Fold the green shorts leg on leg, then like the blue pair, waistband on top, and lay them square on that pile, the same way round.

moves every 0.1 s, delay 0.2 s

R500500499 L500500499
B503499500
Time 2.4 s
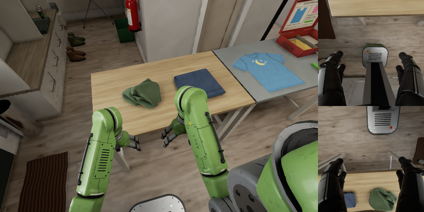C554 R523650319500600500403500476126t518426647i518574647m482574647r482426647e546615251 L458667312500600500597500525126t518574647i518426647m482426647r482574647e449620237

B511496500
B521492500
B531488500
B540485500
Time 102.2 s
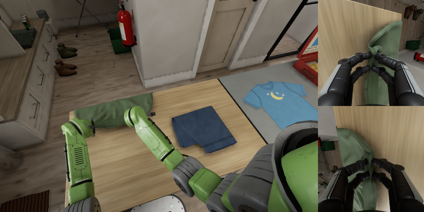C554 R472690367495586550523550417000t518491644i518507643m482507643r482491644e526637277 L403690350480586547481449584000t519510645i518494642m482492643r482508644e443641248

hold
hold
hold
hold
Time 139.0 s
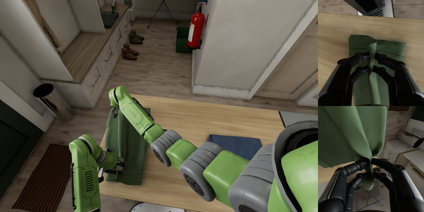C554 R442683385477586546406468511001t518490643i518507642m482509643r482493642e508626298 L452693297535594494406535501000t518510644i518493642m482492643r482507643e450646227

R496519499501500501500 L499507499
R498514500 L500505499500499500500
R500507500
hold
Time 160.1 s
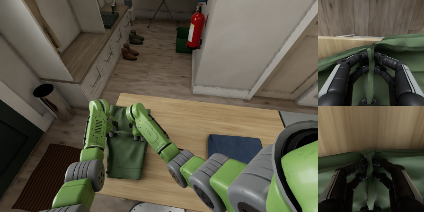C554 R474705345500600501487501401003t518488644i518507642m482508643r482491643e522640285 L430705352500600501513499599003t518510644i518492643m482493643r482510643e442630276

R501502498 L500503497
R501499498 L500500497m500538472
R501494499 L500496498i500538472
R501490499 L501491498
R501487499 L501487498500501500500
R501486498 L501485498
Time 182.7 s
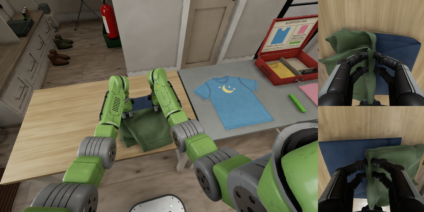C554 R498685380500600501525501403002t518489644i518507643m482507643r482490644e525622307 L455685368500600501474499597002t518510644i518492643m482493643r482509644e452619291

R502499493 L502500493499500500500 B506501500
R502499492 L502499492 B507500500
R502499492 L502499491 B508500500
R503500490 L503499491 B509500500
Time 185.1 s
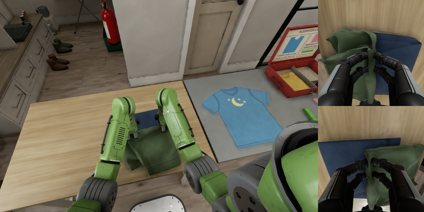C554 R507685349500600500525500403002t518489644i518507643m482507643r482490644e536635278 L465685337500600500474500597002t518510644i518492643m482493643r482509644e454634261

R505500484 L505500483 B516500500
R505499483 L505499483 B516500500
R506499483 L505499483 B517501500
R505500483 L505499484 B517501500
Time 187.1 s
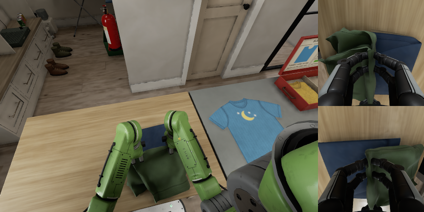C554 R516685321500600500525500403002t518489644i518507643m482507643r482490644e546637252 L473685310500600500474500597002t518510644i518492643m482493643r482509644e451638238

R501499496 L501499495 B503501500
R501499496 L501499496 B502501500
B502500500
hold
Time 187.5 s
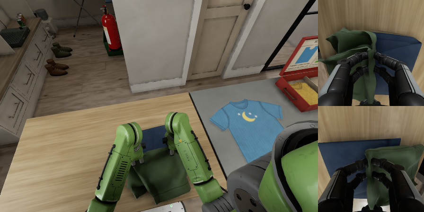C554 R516685320500600500525500403002t518489644i518507643m482507643r482490644e547637250 L473685308500600500474500597002t518510644i518492643m482493643r482509644e450638236

hold
hold
hold
L500499498
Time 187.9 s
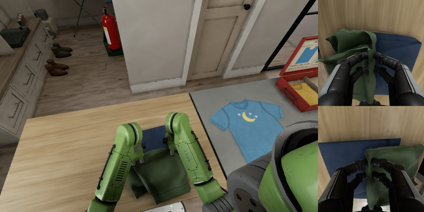C554 R516685319500600500525500403002t518489644i518507643m482507643r482490644e547637250 L473685308500600500474500597002t518510644i518492643m482493643r482509644e450638236

hold
hold
hold
R499500502499500500500 L499500502499500500500
R499500505 L499500505
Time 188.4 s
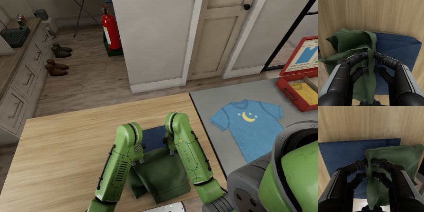C554 R516685320500600500525500403002t518489644i518507643m482507643r482490644e547637250 L473685308500600500474500597002t518510644i518492643m482493643r482509644e450638237

R498501508498500499500 L498501508498500499500
R497502510497500499500 L497502510497500499500
R497502513497500499500 L497501513497500499500
R496502514496500499500 L496502514497500499500
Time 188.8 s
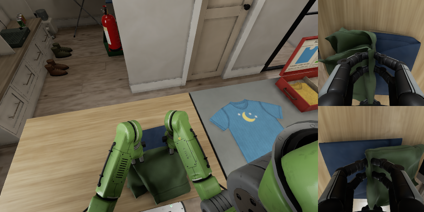C554 R516685322500600498525498403002t518489644i518507643m482507643r482490644e545637254 L473685310500600498474502597002t518510644i518492643m482493643r482509644e451638239

R496502515496499499500 L496502515496500499500
R497502515496499499500 L497502515496500499500
R497502515496500499500 L497502515496500499500
R496502514496500498500 L496502514496499499500
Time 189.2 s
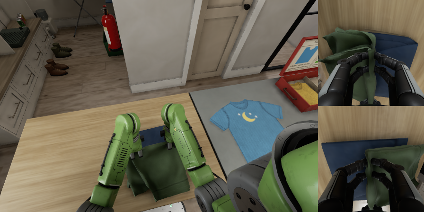C554 R514686328502600492526492404002t518489644i518507643m482507643r482491644e542636262 L471686316502600492474508596002t518510644i518492643m482493643r482509644e452636247

R496502515495500498500 L496502514494500498500i500539471
R496503515493500498500 L496503515493500498500
R497503516492500498500m500461470 L497504516493500498500
R497503516492500498500 L497504516492500498500
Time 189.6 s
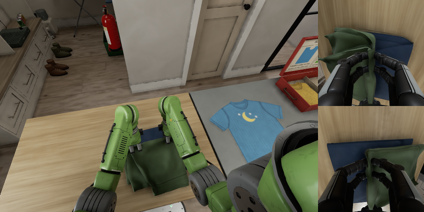C554 R513688334504599485526484405002t518489644i518507643m482507643r482491644e538634272 L470688323504599484474516595002t518510644i518492643m482493643r482509644e453634257

R497503515492500498500 L496503514492500498500
R497503513493500498500 L497502513493500498500
R497502511493500498500 L497502512493500498500
R497501510493500498500 L497502510493500498500
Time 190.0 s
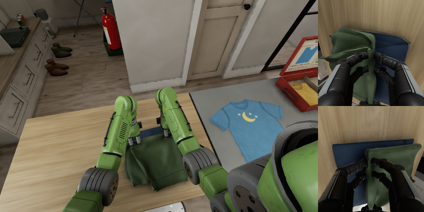C554 R511690341507596472525471408002t518489644i518507643m482507643r482491644e533630285 L469690329507596472475529592002t518510644i518492643m482493643r482509644e454629270

R498501509493500498500 L497502509493500498500
R498501508494500498500 L498501507494500498500
R498501506496500499500i500461471 L498500505496500498500
R499500503497500499500 L499500503497500499500m500539470
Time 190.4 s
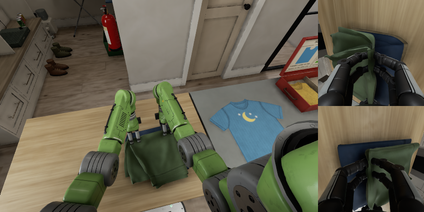C554 R510691345510591461524460412002t518489644i518507643m482507643r482491644e530625297 L468691334510591461476540588002t518510644i518492644m482493643r482509644e454624282

hold
L500498499
Li500540470
hold
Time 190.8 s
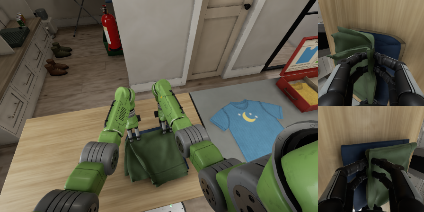C554 R510691347512589456523454414002t518489644i518507643m482508643r482491644e528622302 L467691335512589456477545586002t518509644i518491644m482493643r482509644e454621287

hold
hold
hold
R500499501 L499500500
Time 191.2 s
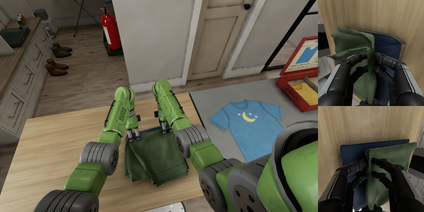C554 R510691347512589456523455414002t518489644i518507643m482507643r482491644e528623302 L467691335512589456477545586002t518510644i518492644m482493643r482509644e453621287

R499500502 L499500502
R499500504 L499500504
R498500506 L498500506
R498500507 L498501506
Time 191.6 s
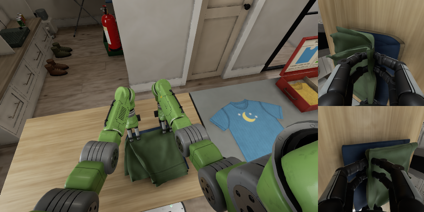C554 R510691348512589456523455414002t518489644i518507643m482508643r482491644e528622303 L467691336512589456477545586002t518510644i518491644m482493643r482509644e453621288

R498501507 L498501507
R499501507 L498500507
R499500506 L499500506
R499499504500499501500 L499500504
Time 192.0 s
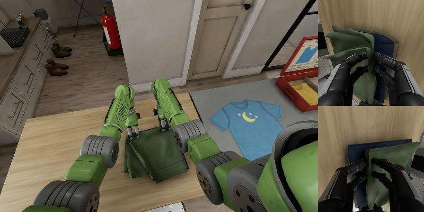C554 R509692351512589456523454414002t518489644i518507643m482508643r482491644e527621306 L466692339512589456477545586002t518510644i518491644m482493643r482509644e453618291

R499500503 L499500502
L499499501
hold
hold
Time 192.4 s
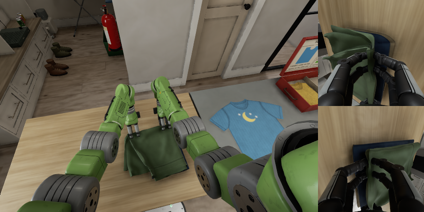C554 R509693353512589456524454414002t518489644i518507643m482508643r482491644e526620309 L466693342512589456477545586002t518510644i518491644m482493643r482509644e453616294

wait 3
L499499498
hold
hold
L500499498
hold
Ri500462472m500462471r500541470 Li500539471m500539471r500460471
Rt500518490i500475484m500474484r500528483 Lt500483490i500527483m500526483r500472483
Rt500494499i500504499m500504499r500498498 Lt500507500i500497499m500497499r500502499
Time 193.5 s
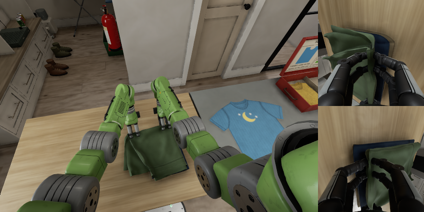C554 R509693353512589456524455414002t518489644i518507643m482508643r482491644e526620309 L466693342512589456477545586002t518510644i518491644m482492644r482509644e453616294

Rt500476502i500527503m500526503r500475502 Lt500525503i500474503m500474503r500525503
Rt501473502i500532503m500531502r500471502 Lt500528503i500469503m500469503r500530503
Rt501478502i500528503m500528502r500473502 Li500473502m500473502r500527502
Rt500493501i500512501m500512501r500489501 Lt500507500i500489500m500488500r500511500
Ri500502500m500502500 Li500498500m500497500
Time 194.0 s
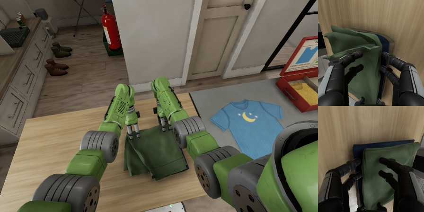C554 R509693353512589456524455414050t518466646i518532646m482531646r482469646e526620309 L466693342512589456477545586050t518534647i518468647m482469647r482532647e453616294

Rt500502500r500501500 Lt500499500m500501500r500499500
hold
Rm500499500
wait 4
R501498498
hold
hold
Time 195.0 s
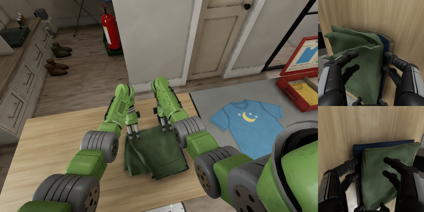C554 R509693353512589456524455414058t519463647i518538646m482537646r482463647e526620309 L466693342512589456477545586058t518537647i518463647m482463646r482537647e453616294

hold
R499494500501501500500 L499494499501500500500
R499488501503501500500 L499488501502500500500
R499483501504500500500 L499482502504500501500
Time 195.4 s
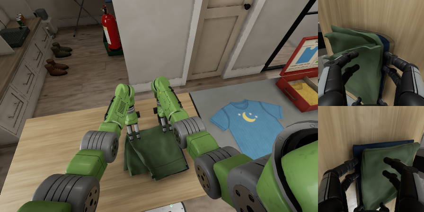C554 R509692353512589456524455414058t519463647i518538646m482537646r482463647e526620309 L466693342512589456477545586058t518537647i518463647m482463646r482537647e453616294

R499479501505500501500 L499478500505499502500
R501475499507500502500 L499474498506500502500
R503472496508500502500 L498472496507500502500
R507471493508500502500 L496471492508500502500
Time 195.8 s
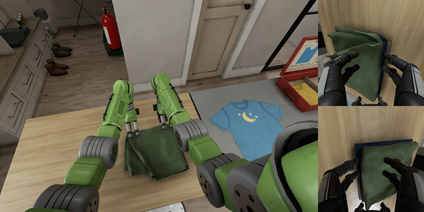C554 R508685355510592463524461411058t519463647i518538646m482537646r482463647e527619306 L465685343510592463475539589058t518537647i518463647m482463646r482537647e453617290

R511472490508500502500 L494472488509500502500
R515474489509500502500 L491474486509500503500
R517476491509500502500 L490477485509500503500
R517480494509500502500 L489480486509500503500
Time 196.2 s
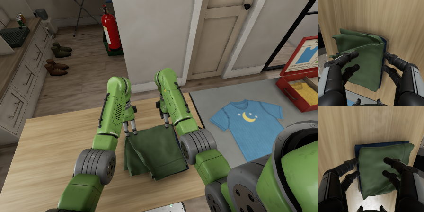C554 R512673352506597476525475406058t519463647i518538646m482537646r482463647e531619296 L463673340507597476474525593058t518537647i518463647m482463646r482537647e453619280

R517483497509500502500 L487483488509501503500
R518485499509500502500 L485485488509501503500
R519485500509500502500 L482486488508500503500
R522486500509500502500 L480486487508500503500
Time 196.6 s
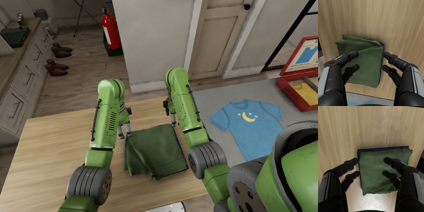C554 R519664351503600491525490404058t519463647i518538646m482537646r482463647e536620286 L458664336503600491474510596058t518537647i518463647m482463646r482537647e451620268

R524486500509500502500 L479487486509500503500
R525488501510500502500 L477488486510500503500
R526489501510500502500 L476489486509500503500
R528491502509500502500 L473491486509500503500
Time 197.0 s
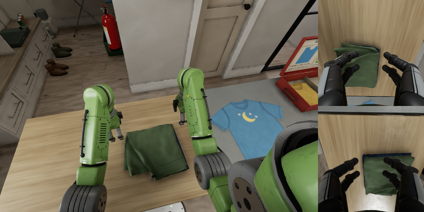C554 R529658352499600505525505403058t519463647i518538646m482537646r482463647e540622278 L449658331499600505474495596058t518537647i518463647m482463646r482537647e449623257

R530492503509500502500 L472492487509500503500
R529494503509500502500 L473495488508500503500
R527496502508500502500 L474496489508500502500
R521497501507500502500 L479498491506500502500
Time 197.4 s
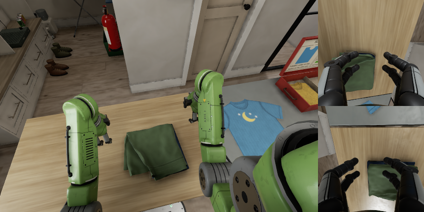C554 R541654354495598519525520405058t519463647i518538646m482537646r482463647e544626273 L437654326495598520474480594058t518537647i518463647m482463646r482537647e447627246

R516498501505500501500 L485499493504500502500
R509499500 L492500496
Re499480490 Le503478487
hold
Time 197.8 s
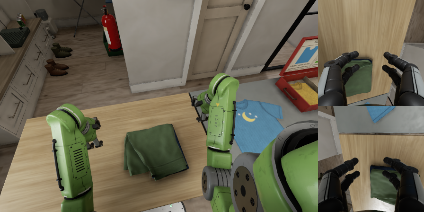C554 R550654356492596528525529407058t519463647i518538646m482537646r482463647e546629270 L429654323493596528475472593058t518537647i518463647m482463646r482537647e447630240

L500499498
hold
R500500499
Le503478488
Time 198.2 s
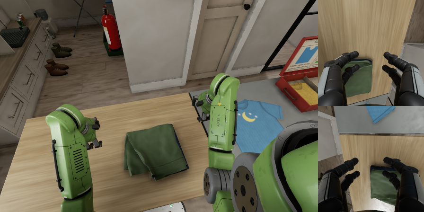C554 R550653356493596528525528407058t519463647i518538646m482537646r482463647e546624268 L429654323493596527475472593058t518537647i518463647m482463646r482537647e447630239

R500500500 L500500500
R500501500 L500500500e503479489
hold
Le503478488
R500499499
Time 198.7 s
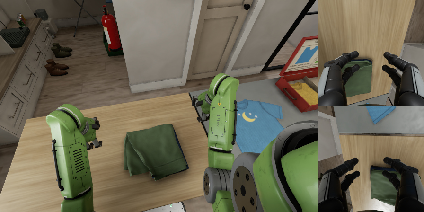C554 R550654356493596527525528407058t519463647i518538646m482537646r482463647e546624268 L429654323493596527475472593058t518537647i518463647m482463646r482537647e447630239

hold
hold
hold
hold
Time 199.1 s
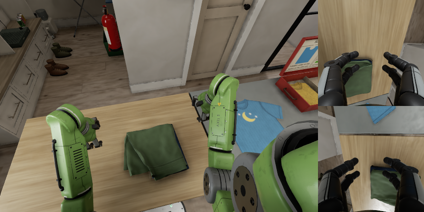C554 R550654356493596528525528407058t519463647i518538646m482537646r482463647e546624268 L429654323493596527475472593058t518537647i518463647m482463646r482537647e447630239

hold
hold
hold
hold
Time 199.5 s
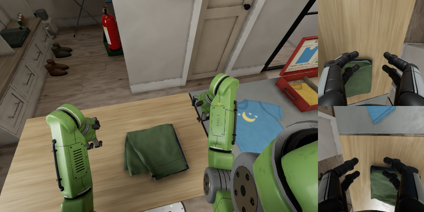C554 R550654356493596528525528407058t519463647i518538646m482537646r482463647e546624268 L429654323493596527475472593058t518537647i518463647m482463646r482537647e447630239

done
